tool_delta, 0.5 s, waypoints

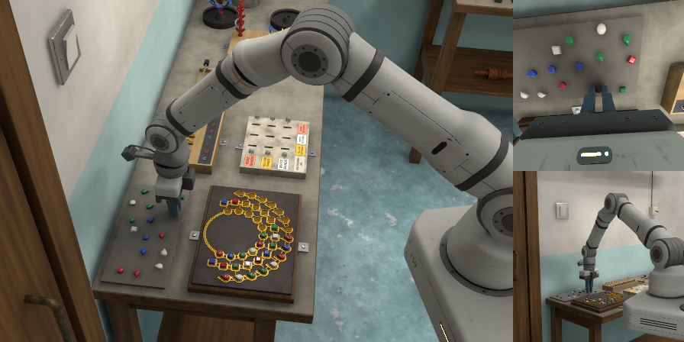R -145 969 856, -1 100 0, 11 0 99, 12. Base. Camera 995, 2 70 71, 100 -3 0

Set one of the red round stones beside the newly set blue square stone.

R444504468500500529488 B500500500
